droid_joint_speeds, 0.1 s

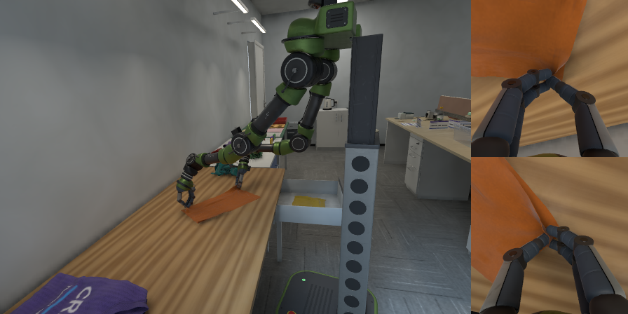R joints 1 12 76 41 -98 54, 552 -137 814, 24 14 -96, 52 -85 0, 0, tips 0 -5 145, 12 4 147, -12 2 146. L joints -8 36 39 -42 -64 -89, 698 193 813, 8 -4 -100, 42 91 0, 0, tips 0 3 145, 12 -5 146, -12 -5 146. Torso joints 699. Base. Camera -142 1185 1411, 45 -85 -27, -89 -45 -6

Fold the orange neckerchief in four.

[0.01, 0.06, -0.15, -0.01, 0.07, -0.07, 1.00, 0.000, 0.000, 0.000, 0.000, 0.000, 0.000, 0.000, 0.000, 0.000, -0.01, 0.29, -0.63, -0.13, 0.24, 0.27, 1.00, 0.000, 0.000, 0.000, 0.000, 0.000, 0.000, 0.000, 0.000, 0.000, 0.000, 0.000, 0.000, 0.00]
